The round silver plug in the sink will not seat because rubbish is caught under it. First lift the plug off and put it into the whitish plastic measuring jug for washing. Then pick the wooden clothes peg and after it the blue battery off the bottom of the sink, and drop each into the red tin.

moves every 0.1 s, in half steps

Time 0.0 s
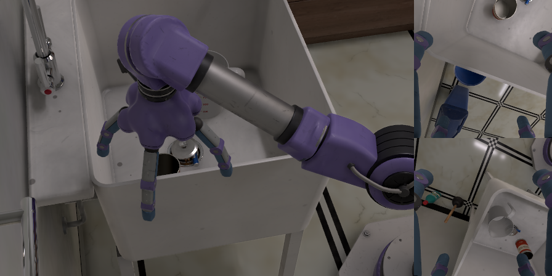C552 R525712560500600500481500402195t500390679i609500679m500609679r391500679 L482719407500600500519500598195t500610679i610500679m500390679r390500679

Lt500499500i499500500m500501500r501500500
L498500504t500488500i488500500m500512500r512500500
L496500512500498500500i488500500m500512500r512500500
L490498524502494501500t500490500i489500500m500511500r511500500
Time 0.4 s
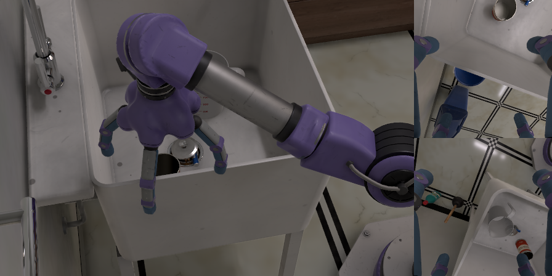C552 R525712560500600500481500402195t500390679i609500679m500609679r391500679 L481719409500600500518500598177t500599679i598500679m500401679r401500679

L486498536502492501500t500494500i489500500m500511500r511500500
L482498549503488504500t500495500i489500500m500511500r511500500
L477498562503486504500t500495500i489500500m500511500r511500500
L477502571504484505500t500494500i489500500m500511500r511500500
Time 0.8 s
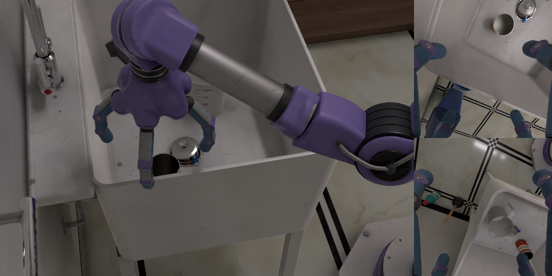C552 R525712560500600500481500402195t500390679i609500679m500609679r391500679 L477719420499600502509498600158t500592679i586500679m500414679r414500679

L474504579504482505500t500492500i489500500m500511500r511500500
L477512580504480506500t500492500i489500500m500511500r511500500
L479516581505480507500t500491500i489500500m500511500r511500500
L484526580504478509500t500491500i488500500m500512500r512500500
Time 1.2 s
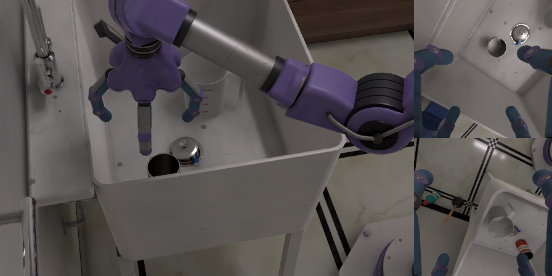C552 R525712560500600500481500402195t500390679i609500679m500609679r391500679 L472721436495600505495495600135t500581679i573500679m500427679r427500679

L486534576506478510500t500491500i488500500m500512500r512500500
L491542574505478512500t500491500i488500500m500512500r512500500
L496548570504478513500t500491500i488500500m500512500r512500500
L502556566504478513500t500489500i488500500m500512500r512500500
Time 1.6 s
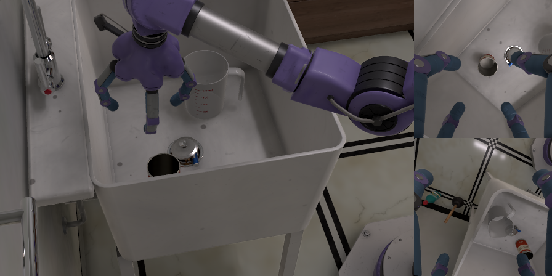C552 R525712560500600500481500402195t500390679i609500679m500609679r391500679 L470730452487599506479491597109t500570679i559500679m500441679r441500679

L505562561504478513500t500488500i488500500m500512500r512500500
L509568554506480514500t500488500i487500500m500513500r513500500
L513572549506480514500t500487500i487500500m500513500r513500500
L516574544505480516500t500487500i487500500m500513500r513500500
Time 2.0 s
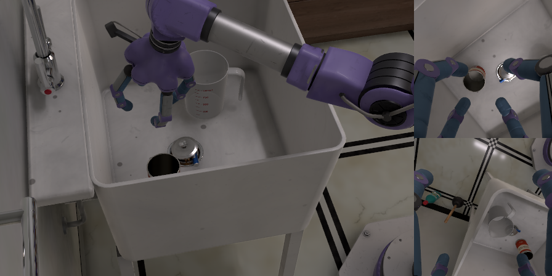C552 R525712560500600500481500402195t500390679i609500679m500609679r391500679 L472744463477597506466486593078t500554679i544500679m500456679r456500679

L519576541505482516500t500487500i487500500m500513500r513500500
L522580536505482516500t500487500i492500500m500511500r508500500
L523580534505482516500t500487499i494500499m500506499r506500499
L525578535505482516500t500487499i496500499m500504499r504500499
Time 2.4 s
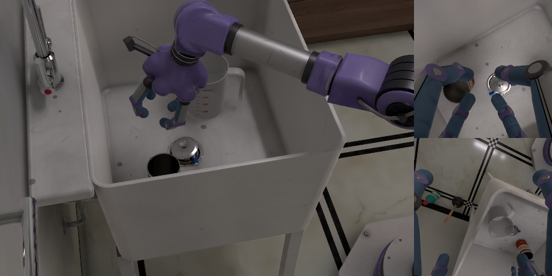C552 R525712560500600500481500402195t500390679i609500679m500609679r391500679 L475759471466594506456479587050t500538679i534500679m500468679r466500679

L525578535505482516500t500496498i491500497m500508497r509500497
L527578536508482515500t500490495i479500491m500519491r520500491
L527578536508484515500t500497499i496500498m500504498r504500498
L523576530506486514500t500490497i490500495m500510495r510500495
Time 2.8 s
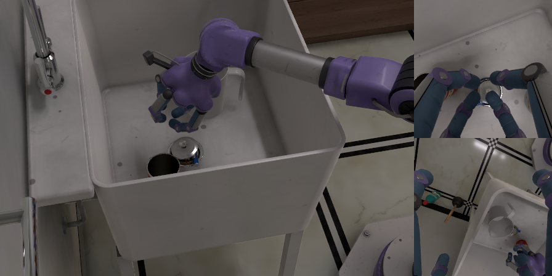C552 R525712560500600500481500402195t500390679i609500679m500609679r391500679 L480775479456590505448470580030t500529676i521500674m500479674r479500674

L518574522505488512500t500502503i511500505m500489505r489500505
L512566513503492508500t500501500i500500501m500499501r500500501
L506558505502496505500t500495498i492500497m500508497r508500497
L502542501t500502502i506500503m500494503r494500503
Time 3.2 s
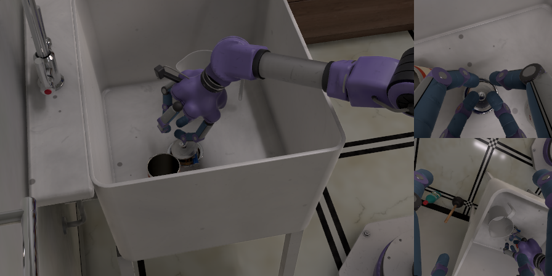C552 R525712560500600500481500402195t500390679i609500679m500609679r391500679 L482788482451587504446466577025t500525675i519500674m500481674r481500674

L504530497
L501516498
hold
hold
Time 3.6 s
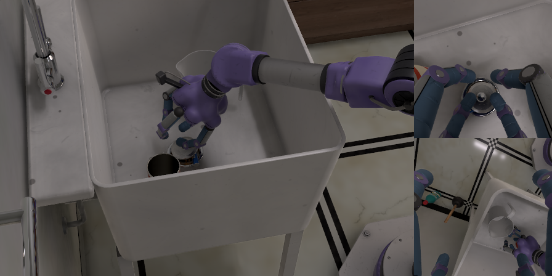C552 R525712560500600500481500402195t500390679i609500679m500609679r391500679 L482791481451587505446465577041t500531679i530500679m500470679r470500679

Li501500500
hold
L500502500
L500510500501500498500
L499518497499500497500
L500526496500500496500
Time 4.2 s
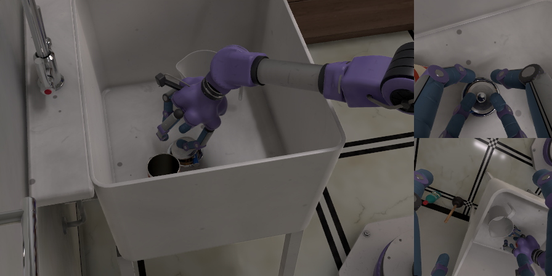C552 R525712560500600500481500402195t500390679i609500679m500609679r391500679 L482793481452588505445466576041t500531679i531500679m500470679r469500679

L500526496500500496500
L502526496500500496500
L503522499500500496500t500493500i493500500m500507500r508500500
L504514500t500498499i497500499m500503499r503500499
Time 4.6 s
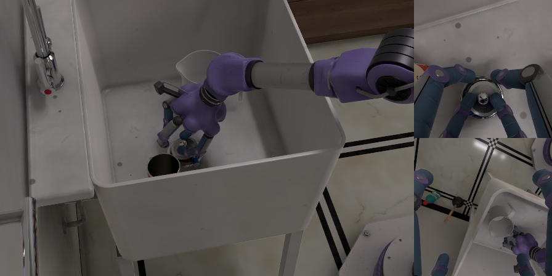C552 R525712560500600500481500402195t500390679i609500679m500609679r391500679 L483798480455589505444468577039t500529679i530500679m500470679r470500679

L504506500t500495498i492500497m500508497r508500497
L505502498t500495500i495500500m500501500r501500500
L504502500t500497501i497500501m500499501r499499501
Lt500497501i498500501r498499501
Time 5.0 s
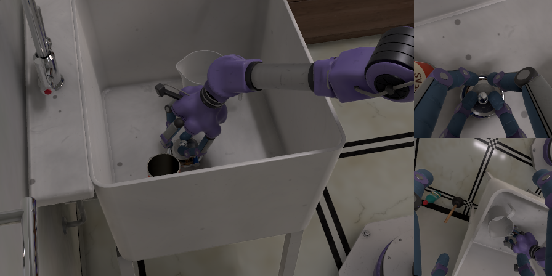C552 R525712560500600500481500402195t500390679i609500679m500609679r391500679 L483799480455589505444468576030t500523679i523500679m501474679r474501679

Lt500500499i499500499m499502499r502499499
Lt500497498i495500497m499507497r507500497
Lt500494497i491500495m499511495r511500495
hold
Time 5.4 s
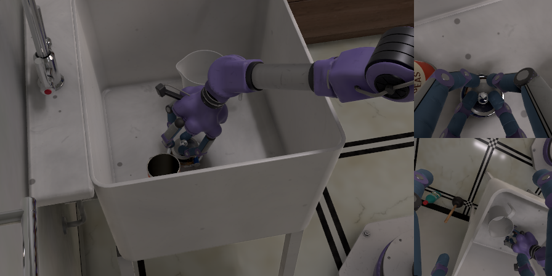C552 R525712560500600500481500402195t500390679i609500679m500609679r391500679 L484799480455589505444468577024t500520677i519500676m501476678r476502678

hold
Lt500499499r507497497
Lm497506497
hold
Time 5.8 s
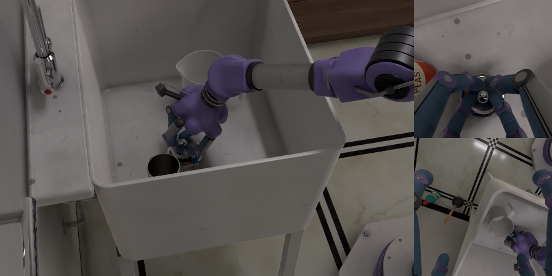C552 R525712560500600500481500402195t500390679i609500679m500609679r391500679 L484799480455589505444468577019t500517675i514500674m503478677r478504677

hold
hold
hold
L500494500
L500490500
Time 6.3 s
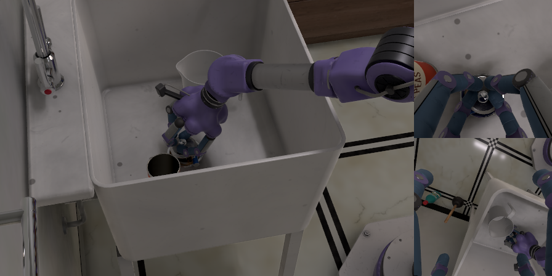C552 R525712560500600500481500402195t500390679i609500679m500609679r391500679 L484799480455589505444468577019t500517675i514500674m503479677r479504677

L500484500
L500476500
L500470500
L500468500
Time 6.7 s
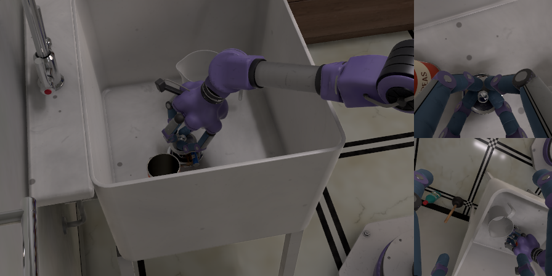C552 R525712560500600500481500402195t500390679i609500679m500609679r391500679 L484794480455589505444468577019t500517675i514500674m503479677r479504677

L500470500
L500474500
L500480500
L498486499
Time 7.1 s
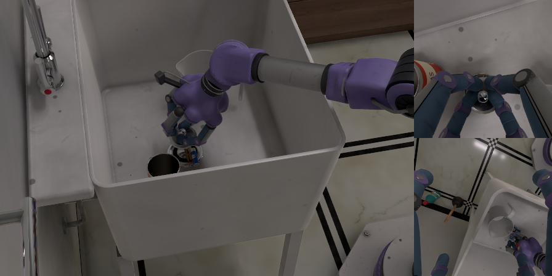C552 R525712560500600500481500402195t500390679i609500679m500609679r391500679 L484789480455589505444468577019t500517675i514500674m503479677r479504677

hold
L500498500
hold
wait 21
L498492504501500498500
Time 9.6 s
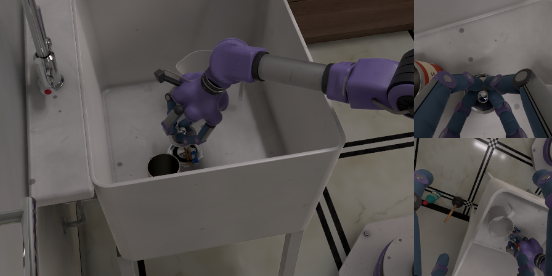C552 R525712560500600500481500402195t500390679i609500679m500609679r391500679 L484788480455589505444468577019t500517675i514500674m503479677r479504677

L496480507500498496500
L495464513500498491500
L495454520502496487500
L492438529504494484500
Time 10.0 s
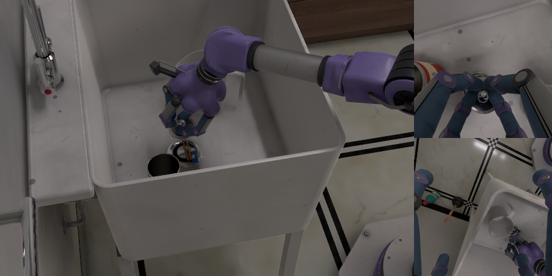C552 R525712560500600500481500402195t500390679i609500679m500609679r391500679 L483781483460591505441470575019t500517675i514500674m503479677r479504677

L493428537504494479500
L498422548505494478500
L505426556507492477500
L514436565509490478500
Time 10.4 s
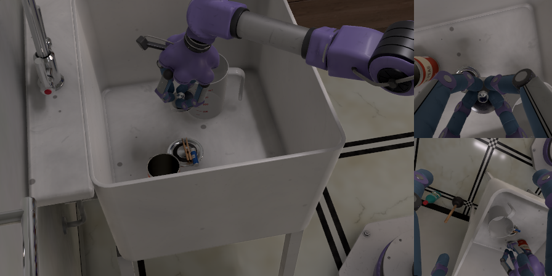C552 R525712560500600500481500402195t500390679i609500679m500609679r391500679 L483767492473596507434477571019t500517675i514500674m503479677r479504677

L522446572510490480500
L530464574511492483500
L534478574512492486500
L533490564510494489500
